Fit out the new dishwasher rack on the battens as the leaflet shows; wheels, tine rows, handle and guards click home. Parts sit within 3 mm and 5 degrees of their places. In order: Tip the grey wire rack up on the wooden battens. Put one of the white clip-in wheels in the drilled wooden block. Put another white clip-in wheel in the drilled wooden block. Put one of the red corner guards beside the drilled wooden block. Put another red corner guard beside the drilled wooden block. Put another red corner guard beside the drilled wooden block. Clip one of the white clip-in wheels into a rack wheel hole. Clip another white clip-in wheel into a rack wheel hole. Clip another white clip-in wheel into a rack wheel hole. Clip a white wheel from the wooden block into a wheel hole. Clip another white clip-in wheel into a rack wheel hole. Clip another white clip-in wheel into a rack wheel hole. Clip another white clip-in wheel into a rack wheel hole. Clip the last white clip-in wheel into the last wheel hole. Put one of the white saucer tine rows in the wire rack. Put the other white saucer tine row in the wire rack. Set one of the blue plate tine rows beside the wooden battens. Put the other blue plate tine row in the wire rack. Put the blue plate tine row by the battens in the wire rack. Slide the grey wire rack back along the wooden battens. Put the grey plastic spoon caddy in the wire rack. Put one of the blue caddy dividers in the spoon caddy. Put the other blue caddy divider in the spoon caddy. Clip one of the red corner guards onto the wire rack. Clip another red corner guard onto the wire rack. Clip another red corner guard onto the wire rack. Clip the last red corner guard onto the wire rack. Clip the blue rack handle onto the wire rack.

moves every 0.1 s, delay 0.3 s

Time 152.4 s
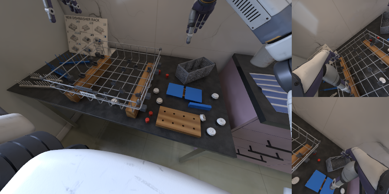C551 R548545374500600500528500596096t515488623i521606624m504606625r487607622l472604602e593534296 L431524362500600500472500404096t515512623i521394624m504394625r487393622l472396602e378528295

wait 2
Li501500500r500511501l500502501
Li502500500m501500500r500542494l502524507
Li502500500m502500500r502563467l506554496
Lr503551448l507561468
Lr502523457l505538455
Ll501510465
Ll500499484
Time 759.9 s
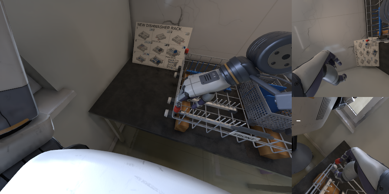C551 R537573299497600504400497506022t515523624i514575625m506544575r490540566l479539559e632543261 L534487329446551567425506434020t515478624i515429626m507456574r490460566l479461560e462477292

R498500502i502488499
R498496501i501488499
R498493500i500494499
R498493499i499505500
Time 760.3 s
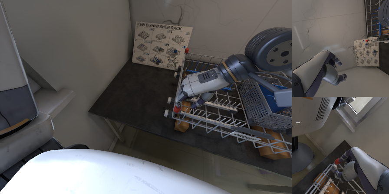C551 R536572299500600503400500506020t515523624i515572626m506544575r490540566l479539559e631542262 L534487329446551567425506434020t515478624i515429626m507456574r490460566l479461560e462476291

Ri499508500
hold
hold
Ri500502500
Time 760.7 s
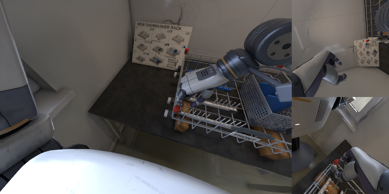C551 R535570299503600502400503506016t515523624i516565625m506544575r490540566l479539559e629539264 L534487329446551567425506434020t515478624i515429626m507456574r490460566l479461560e461476291

hold
hold
hold
R497502501
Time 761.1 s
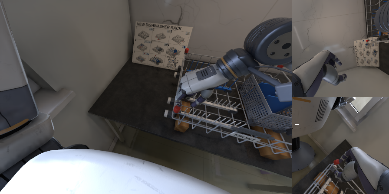C551 R535570299503600502400503506019t515523624i515570625m506544575r490540566l479539559e629539264 L534487329446551567425506434020t515478624i515429626m507456574r490460566l479461560e461476291

R493503501
R489505501e495495507
R487506500e493495509
R489508500
R494509500
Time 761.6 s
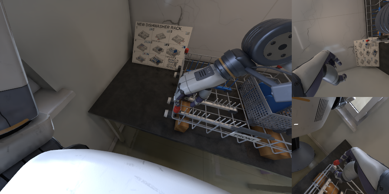C551 R533571299503600502400503506019t515523624i515571625m506544575r490540566l479539559e628539265 L534487329446551567425506434020t515478624i515429626m507456574r490460566l479461560e461476291

R498511500
R499511500
R500509500
R500506500
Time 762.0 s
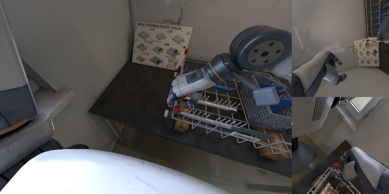C551 R529574299504600502400503506019t515523624i515571625m506544575r490540566l479539559e626538268 L534487329446551567425506434020t515478624i515429626m507456574r490460566l479461560e461476291

hold
hold
Rt500505500i500496500
hold
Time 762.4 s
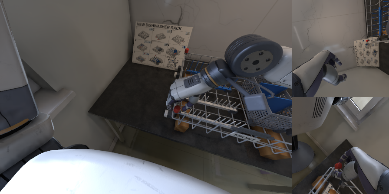C551 R529578299503600502400503506019t515523624i515571625m506544575r490540566l479539559e626540268 L534487329446551567425506434020t515478624i515429626m507456574r490460566l479461560e461476291

Rt500505500i500496500
Rt500504500i500496500
Rt500504500i500496500
Rt500504500i500496500
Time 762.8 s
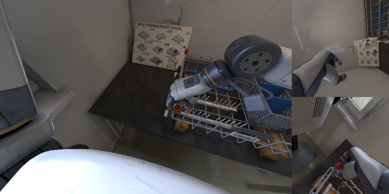C551 R529578299503600502400503506014t515527624i516568625m506544575r490540566l479539559e626540268 L534487329446551567425506434020t515478624i515429626m507456574r490460566l479461560e461476291

Rt499504500i499500500
Rt500503499i500496499m500500499
Rt501509497i501489497m500500497r500500497l500500498
Rt502515495i503483495
Rt502516495m500500497r500500497l501500497
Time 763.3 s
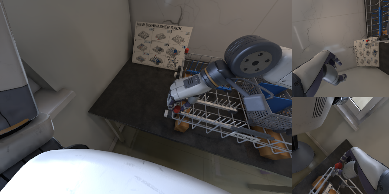C551 R529578299503600502400503506008t515531625i515565626m506544574r490540566l479539559e626540268 L534487329446551567425506434020t515478624i515429626m507456574r490460566l479461560e461476291

Rt502516495i503483495m500500497r500500497
Rt501511497i501488497m500500497l501501498
R500499500m500500497r500500497l500500498
R500498500i501488496m500500497r500500497l500500498
R500497500t501509497i501491497m500500497l500500498
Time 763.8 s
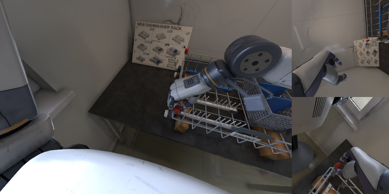C551 R529578299503600502400503506006t515532624i516563625m506544571r491540563l479539557e626540268 L534487329446551567425506434020t515478624i515429626m507456574r490460566l479461560e461476291

R500497500t501508498m500500497r499501497l500501498
Rt501510497i502490497m500500497l500501498
Rt501512497i502488497
Rt501514496i502486496m500501498r500501499l500501499
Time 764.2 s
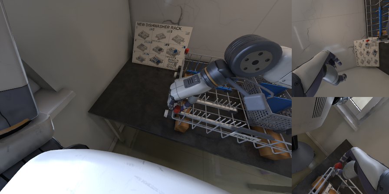C551 R529577299503600502400503506007t515531624i515563625m506544567r491540559l479540554e626540268 L534487329446551567425506434020t515478624i515429626m507456574r490460566l479461560e461476291

Rt501515495i502485495l500501499
Rt501512496i502488496
Rt500504499i501496499
Rt500499500i500501500m500499501r500499500l500499501
Rt500497500i500503500
